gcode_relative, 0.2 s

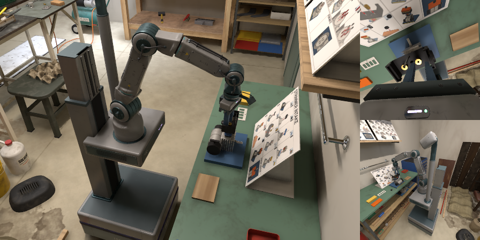R 532 18 192, 0 0 -100, -30 -95 0, 25. Base. Camera 621 -967 987, -23 74 -63, 96 30 0

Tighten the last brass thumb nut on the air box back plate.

G91 G1 X4.7 Y-0.6 Z-10.4 A-0.1 B0.1 C11.2 S24.8
